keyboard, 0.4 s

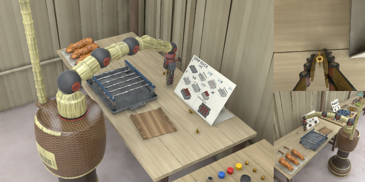R 232 1424 2098, 0 100 1, 48 1 -88, 15. Base. Camera 1462, 0 58 81, 100 0 0

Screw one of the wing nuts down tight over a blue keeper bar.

> a67 r67 w1 q4 x6
